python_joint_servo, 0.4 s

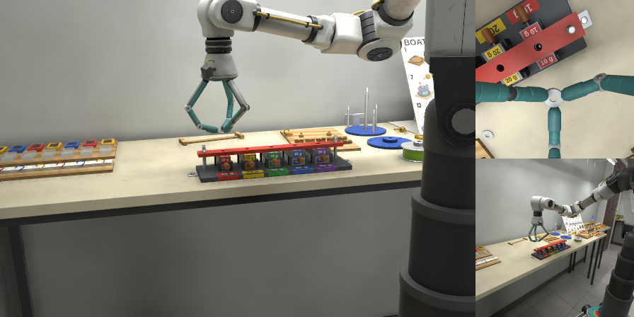R joints 32 49 -38 112 58 -103 67, 508 -320 61, 0 0 -100, 91 -42 0, 17, tips 0 -15 167, 13 7 167, -13 7 167. Torso joints 419. Base. Camera 25 737 342, 37 -89 -27, -92 -38 -3
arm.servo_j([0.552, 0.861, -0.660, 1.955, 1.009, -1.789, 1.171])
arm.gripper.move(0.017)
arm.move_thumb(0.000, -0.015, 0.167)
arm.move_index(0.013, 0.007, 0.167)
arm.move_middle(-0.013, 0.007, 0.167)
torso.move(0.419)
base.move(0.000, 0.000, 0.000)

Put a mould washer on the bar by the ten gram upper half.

arm.servo_j([0.647, 0.756, -0.784, 1.949, 0.987, -1.821, 1.932])
arm.gripper.move(0.002)
arm.move_thumb(0.000, -0.012, 0.165)
arm.move_index(0.008, 0.005, 0.165)
arm.move_middle(-0.008, 0.005, 0.165)
